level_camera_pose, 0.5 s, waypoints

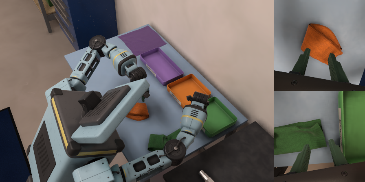R 266 1277 848, -5 100 -3, 83 6 56, 42. L -27 1226 980, 0 100 0, -94 0 -33, 41. Base. Camera 2167, -2 76 65, 100 3 0
R567819462495600497583506556042 L493807495500600500406500467041 B500500500

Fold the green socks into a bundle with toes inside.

R565833464491599493582512556040
